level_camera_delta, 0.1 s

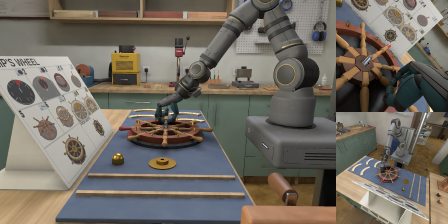R -6 232 877, -6 100 -1, -100 -6 2, 0, tips 15 29 90, 15 46 92, 5 38 53. Base. Camera 268, 0 21 98, 100 -1 0

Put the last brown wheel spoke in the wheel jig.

R500505500499500501501t500506497i501495497m500500500
